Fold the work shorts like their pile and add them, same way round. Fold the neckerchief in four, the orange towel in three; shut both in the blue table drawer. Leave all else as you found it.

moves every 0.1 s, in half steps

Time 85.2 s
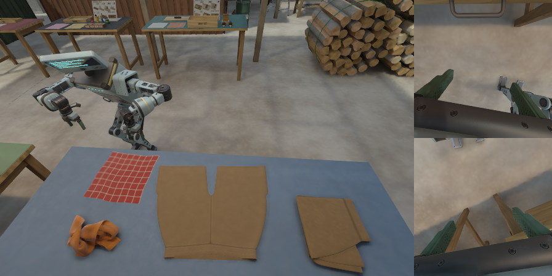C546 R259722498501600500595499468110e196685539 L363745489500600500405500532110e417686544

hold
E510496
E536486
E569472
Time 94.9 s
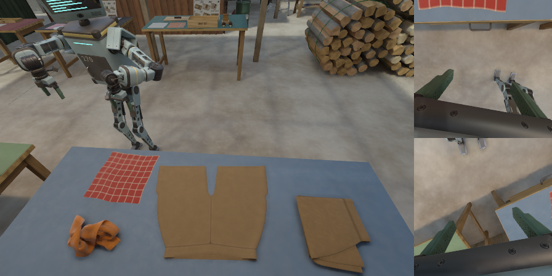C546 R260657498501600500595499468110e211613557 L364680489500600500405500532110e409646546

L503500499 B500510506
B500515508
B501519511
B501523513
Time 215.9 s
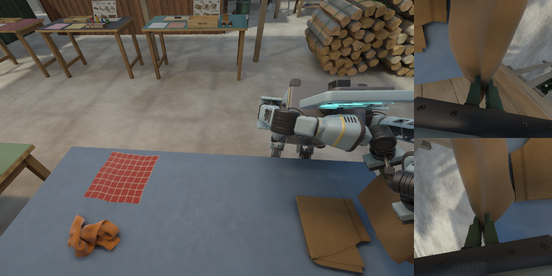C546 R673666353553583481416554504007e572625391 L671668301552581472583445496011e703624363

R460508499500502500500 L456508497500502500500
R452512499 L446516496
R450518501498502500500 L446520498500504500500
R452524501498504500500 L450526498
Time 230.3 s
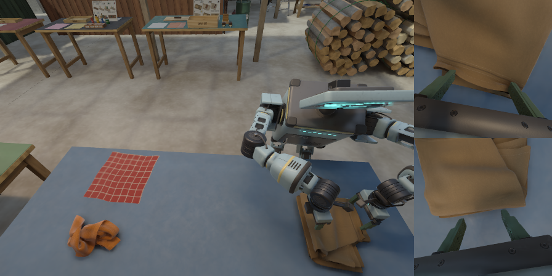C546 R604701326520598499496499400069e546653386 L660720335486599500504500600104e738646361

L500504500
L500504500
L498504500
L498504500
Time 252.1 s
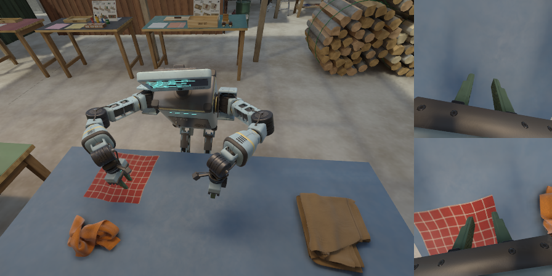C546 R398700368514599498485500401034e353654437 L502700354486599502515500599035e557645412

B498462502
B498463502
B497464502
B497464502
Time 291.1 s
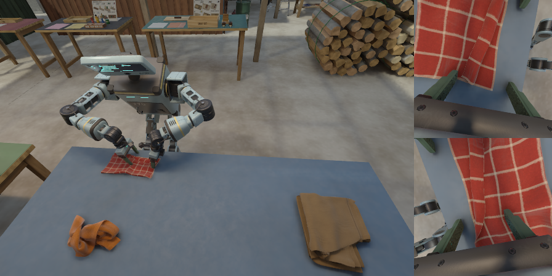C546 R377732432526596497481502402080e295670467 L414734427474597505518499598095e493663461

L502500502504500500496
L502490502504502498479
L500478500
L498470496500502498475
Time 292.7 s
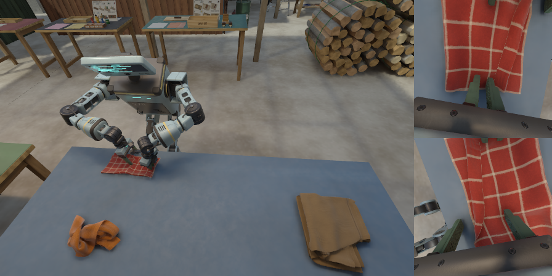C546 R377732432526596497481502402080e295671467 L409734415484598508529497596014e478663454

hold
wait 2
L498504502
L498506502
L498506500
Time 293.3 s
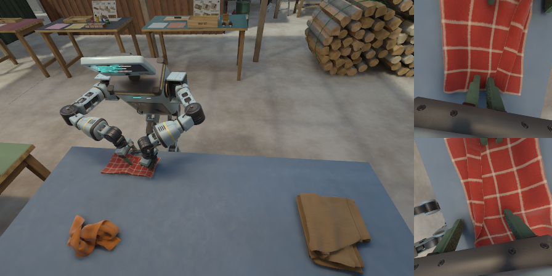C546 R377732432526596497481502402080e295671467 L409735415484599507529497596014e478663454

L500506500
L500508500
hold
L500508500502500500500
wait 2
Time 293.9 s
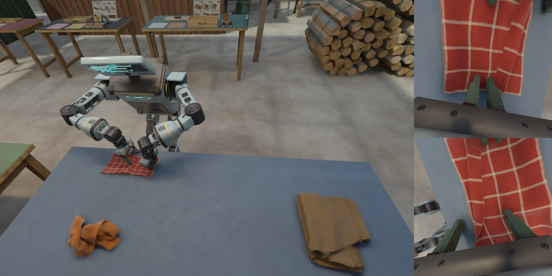C546 R377732432526596497481502402080e295671467 L409735415484598508529497596014e478664454

L500506502500500500510
L502506506
L504506510502500500513
L504506512
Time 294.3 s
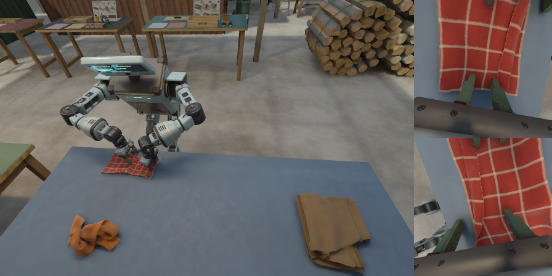C546 R377732432526596497481502402080e295671467 L409735416484598508529497596033e479663454

L504506510502500500510
L504506510
L504506510500500500509
L504506512
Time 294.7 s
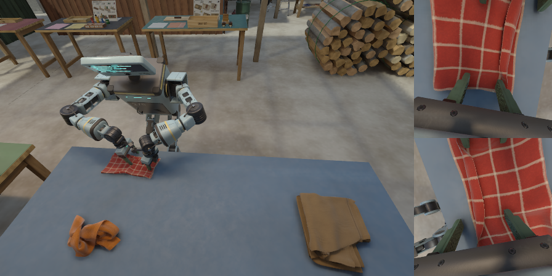C546 R377732432526596497481502402080e295671467 L409735418484598508529497596050e481663455

L504506512502500500510
L506506512
L506506510502500500509
L504506512
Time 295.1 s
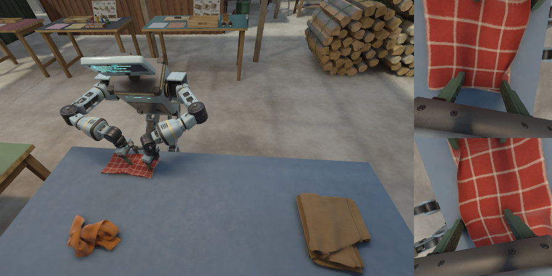C546 R377732432526596497481502402080e295671467 L410735421484598507530498595071e483663456

L504508512502500500510
L504506512
L504506510502500498509
L504506512
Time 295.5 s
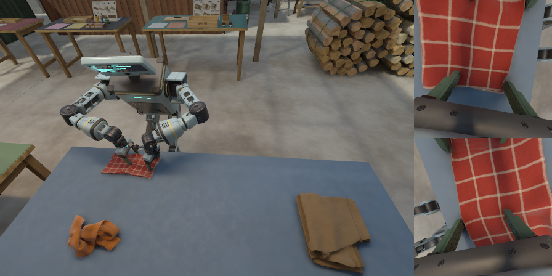C546 R377732432526596497481502402080e295671467 L411735423484598507530498595090e484663456

L504508512502500500510
L506506512
L504506510
L502506506
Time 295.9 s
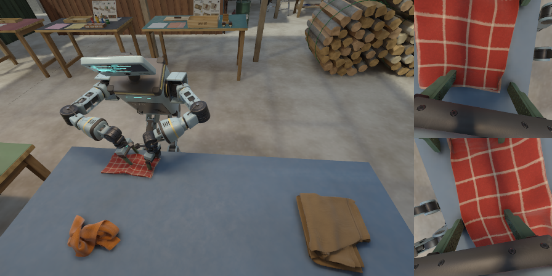C546 R377732432526596497481502402080e295671467 L412735425484598507530499595101e486663457

hold
L502506502
hold
R500500502502500500503 L502500502504500498497
R500488502 L502488502
R496476498500500502503 L500476500500498498497
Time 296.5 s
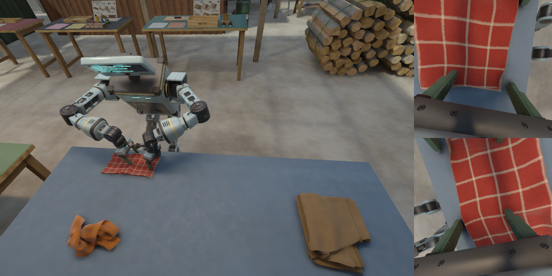C546 R377732432526597497481502402083e295670467 L412734425484598508530497595098e486663457

R490468496500500502500 L498468496498496494500
R478472492500500504500 L494474490498494490500
R460486487502498504500 L486486484498492488500
R448496485502496504500 L484496482496492488500
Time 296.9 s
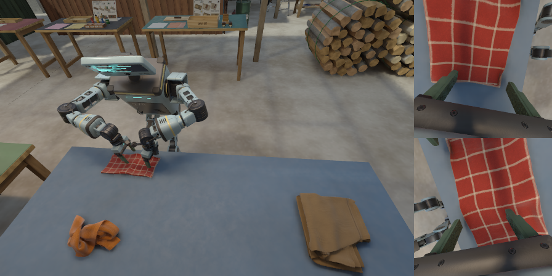C546 R373726431524597498482502402085e292667468 L410729424490599506526497597095e482659456

R444500483500498504500 L482498480496492490500e460486485
R446500483500498504503 L480498480498494490497
R446500483500498504500 L480500480498494490500
R446502483500498504500 L480502482496494490500
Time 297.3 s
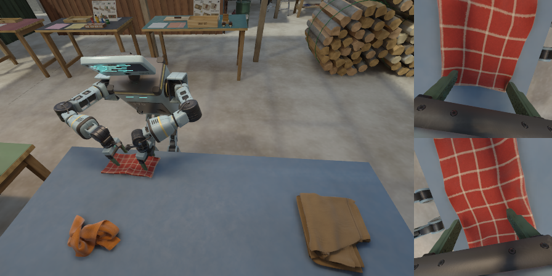C546 R362726428521598498484502401088e286667471 L407728420497600504521496598095e473657452

R446500481500498504500 L480500482496492490500
R452500483500498506500 L482500484496492486495
R464502487500496506500 L486502488496492482500
R478510490500496506500 L490508494496492480500
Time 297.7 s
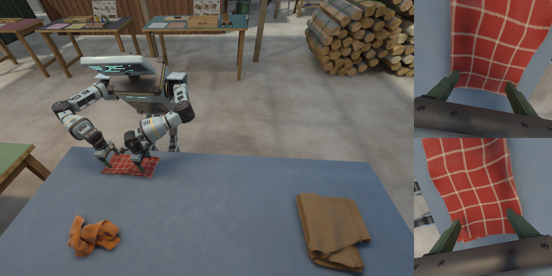C546 R351726424518598499485501401088e282667473 L403729416506600502515497599090e464656450

R492522494500496506500 L496518500496494478500
R500526496 L500524502496496478500
R502524498500498504500 L502524502496498484500
R500518500 L502516502498500490500
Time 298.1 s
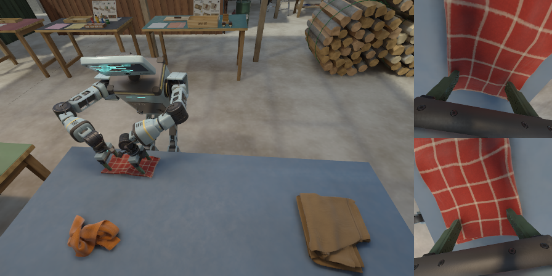C546 R349731423514599499488501401088e283669472 L402733417523597500511498599090e455657448

Le490498498
hold
hold
hold
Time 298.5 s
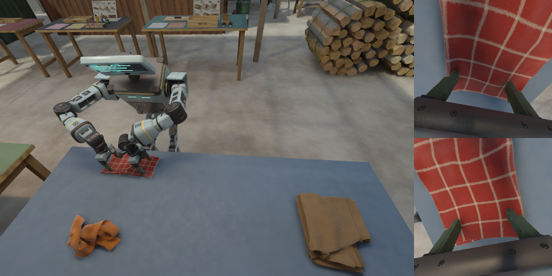C546 R349732423514599499488501401088e283669472 L402734417525597500511497599090e454657448

L500502500
R502502500 L500504500
R502504500 L502506500
R500506500
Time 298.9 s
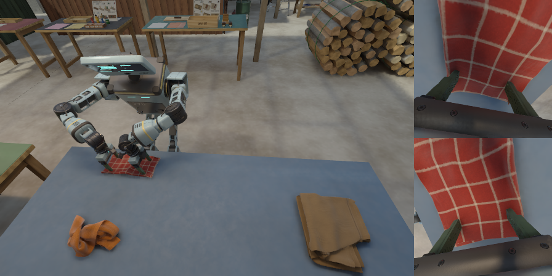C546 R349733423514599499488501401088e283669472 L402735417525597500511497599090e454657448

R500506500 L502504500
R500506500 L502506500
R502508500
hold
R500506500
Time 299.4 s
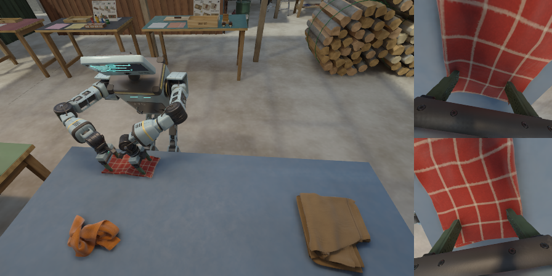C546 R349733423513599499488500401088e283669472 L402735417524597499511498599090e454657448

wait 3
R502506504502502500500 L502506496502502500500
R502504510502508500500 L502506490500510500500
R504504516500518500500 L500504484500518498500
R506506524500526500500 L498504476502526498500
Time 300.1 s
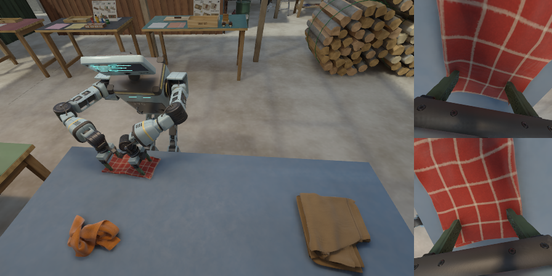C546 R350733424513599498484500401088e283669472 L402735416524597498516498599090e454658448

R508506528502530500500 L496504472502530500500
R510504528502532500503 L494504470502532500500
R512504528500532500500 L492504470502532500500
R514504528500532500500 L490504472502532500500
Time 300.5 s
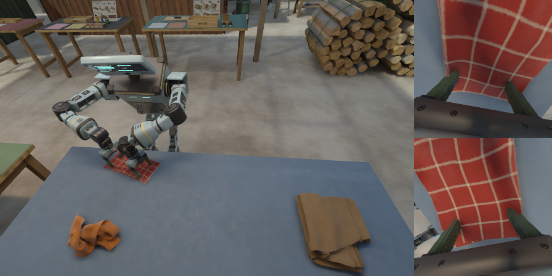C546 R352733430512599494459500409091e281668473 L401735409523597492540498592090e453659448

R516504528502532500497 L488504474502532498500
R518504526500532500500 L488506474502532498500
R518506524500532500500 L486506476502534500500
R520506524500532500508 L484506476502534500500
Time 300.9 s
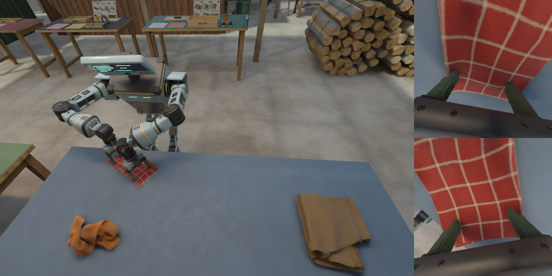C546 R355733435511599492441500419091e282668472 L399735404521597487558498582090e451660448

R522504524500532500500 L482506476502532498500
R524506522500532500500 L482506478502532498500
R524506520500532500500 L480506480502532498500
R526506520502532502500 L480506482502532498500
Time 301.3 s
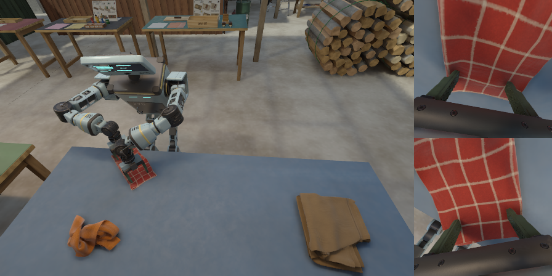C546 R361733440509599490422500437089e285668471 L395735398517597482577499563090e448661448

R526506518502532502500 L478506484502534500500
R528506518500532500500 L476506484502534500500
R528506516500532500500 L476506484502532498500
R528506514500532500500 L474506486502532498500
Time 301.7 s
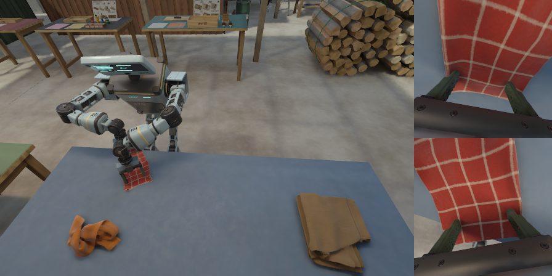C546 R366733443506599489411500455089e290668468 L391735395512597479589499546090e446663447

R530506512500532502500 L474506488502532498500
R532506510500532502500 L472506492502532498500
R532506508500532500500 L472506492502532498500
R532506506500532500500 L472506494502534498500
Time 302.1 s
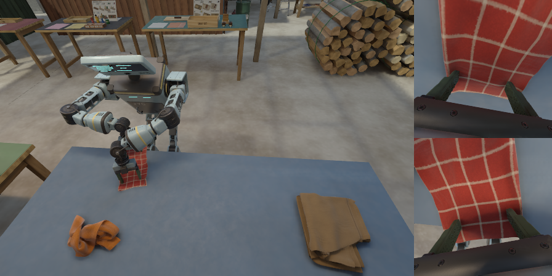C546 R372733445503599488403500477089e297669466 L385735393507597476597499524090e443664447

R532506504500532502500 L472506496502534498500
R534504504500532502500 L470506498502532498500
R530506502500530502500 L474506498502528498500
R522506500500522502500 L480506500502522498500
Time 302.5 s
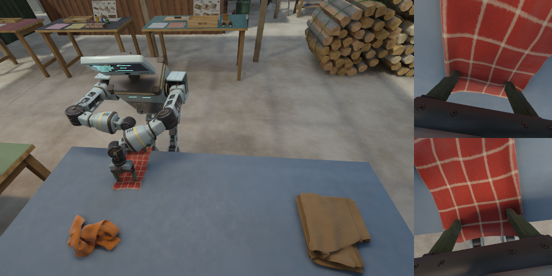C546 R380733446500599488400500503089e305669464 L379735392501597476600499498090e440666447

R512506500500514500500 L488506502502516498500
hold
R500504498500502502500 L496506500
L498506500
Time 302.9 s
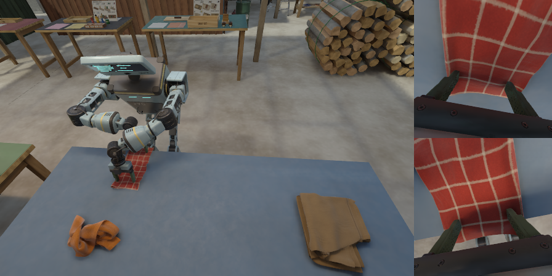C546 R382733446499599488400500509089e307670464 L377735392499597476600499491090e440666447

hold
hold
R500486500 L500488500
R500466500 L500468502
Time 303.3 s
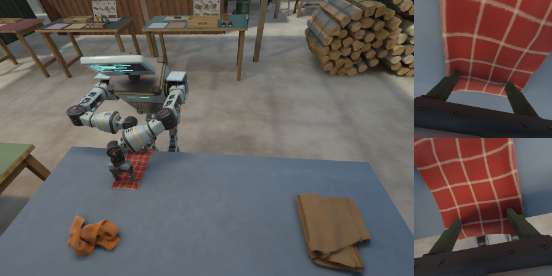C546 R382731446499599488400500509089e307669464 L377733392499597476600499491090e440666447

R500444500498496502500 L500444502500496500500
R496436500498490504497 L502434502502490504496
R490444498498480506500 L510440502504480508500
R482458496498472508496 L518456504506472510497
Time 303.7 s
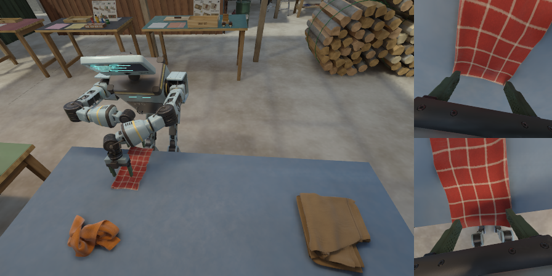C546 R381720446497599486400497501086e307662464 L378722392498597478600502499086e442660448

R472468496498468510500 L526464506508468512500e530476502
R464472497498466510497 L534468506508468512497
R458474497498466510500 L540470505506468512500
R454478495498466508497 L540474509506468512497
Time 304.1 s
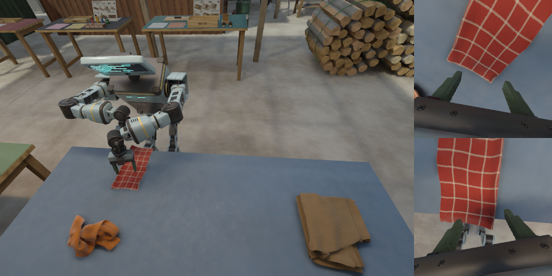C546 R372712445494598483404489473077e301657466 L386713393494598483596511526077e450656448

R454482493498466508500 L538478511508468512500
R454484493496468510497 L534482512508468512497
R456486493496468510500 L528486512506468514500
R460486491494468508500 L522486514502468514497
